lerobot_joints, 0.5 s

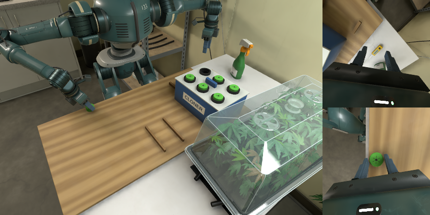R joints 100 101 -124 132 -85 69 -80, 236 -317 37, -11 36 -93, 96 28 0, 44. L joints 126 98 -115 138 -85 102 -107, 266 360 166, -2 1 -100, -52 86 2, 52. Torso joints 302. Base. Camera 1003 -400 681, -61 39 -68, 53 85 1
{"right_j1.pos": 100.4, "right_j2.pos": 101.0, "right_j3.pos": -123.8, "right_j4.pos": 131.8, "right_j5.pos": -85.1, "right_j6.pos": 68.6, "right_j7.pos": -79.9, "right_grip.pos": 40, "left_j1.pos": 125.8, "left_j2.pos": 97.6, "left_j3.pos": -114.7, "left_j4.pos": 137.8, "left_j5.pos": -84.7, "left_j6.pos": 101.7, "left_j7.pos": -107.2, "left_grip.pos": 47, "t1.pos": 301.8, "forward.pos": 0.0, "left.pos": 0.0, "turn_left.pos": 0.0}

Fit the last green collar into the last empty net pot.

{"right_j1.pos": 101.4, "right_j2.pos": 100.6, "right_j3.pos": -121.0, "right_j4.pos": 133.6, "right_j5.pos": -83.3, "right_j6.pos": 71.2, "right_j7.pos": -77.2, "right_grip.pos": 34, "left_j1.pos": 125.8, "left_j2.pos": 97.6, "left_j3.pos": -114.7, "left_j4.pos": 137.8, "left_j5.pos": -84.7, "left_j6.pos": 101.7, "left_j7.pos": -107.2, "left_grip.pos": 47, "t1.pos": 301.8, "forward.pos": 0.0, "left.pos": -0.1, "turn_left.pos": 0.0}
